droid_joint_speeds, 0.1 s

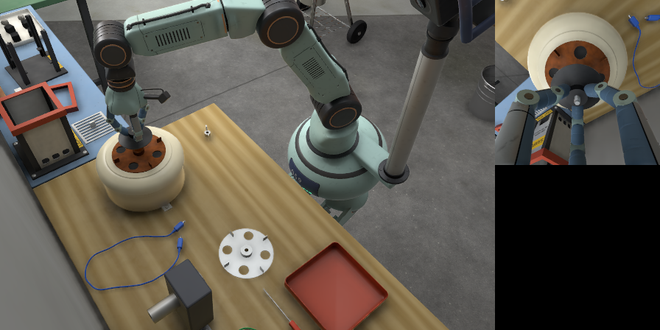R joints 22 19 71 4 80 -45, 494 -188 205, 0 0 -100, 92 39 0, 23, tips 0 -20 146, 17 10 146, -17 10 146. Torso joints 145. Base. Camera 720 540 955, -41 -49 -77, -80 60 4

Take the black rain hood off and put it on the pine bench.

[0.00, 0.00, -0.05, 0.00, 0.05, 0.00, 0.94, 0.000, 0.000, 0.000, 0.000, 0.000, 0.000, 0.000, 0.000, 0.000, 0.000, 0.000, 0.000, 0.00]
